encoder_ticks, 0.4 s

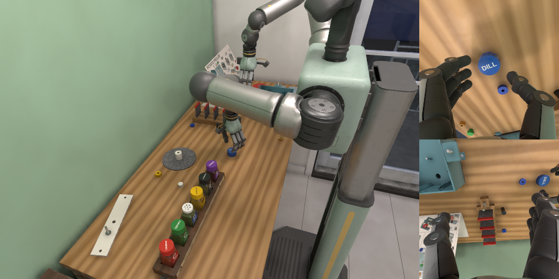R joints -19 129 23 131 -64 26 62, 400 -336 269, 1 0 -100, 0 100 0, 126, tips 0 -75 145, 23 74 147, 0 74 147, -23 74 147. L joints 96 -8 -112 92 -67 5 -20, 410 -106 65, -1 1 -100, 86 -50 -1, 58, tips 0 39 145, 23 -37 147, 0 -37 147, -23 -36 146. Torso joints 789. Base. Camera 93 856 859, 33 -73 -60, -93 -37 -5
1833,3512,2314,3538,1319,2341,2748,126,0,-75,145,23,74,147,0,74,147,-23,74,147,3136,1953,771,3098,1286,2104,1823,58,0,39,145,23,-37,147,0,-37,147,-23,-36,146,789,0,0,2048

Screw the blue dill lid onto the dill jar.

1833,3512,2314,3537,1319,2341,2747,126,0,-75,145,23,74,147,0,74,147,-23,74,147,3130,1951,766,3092,1289,2101,1819,58,0,39,145,23,-37,147,0,-37,146,-23,-37,146,789,0,0,2048
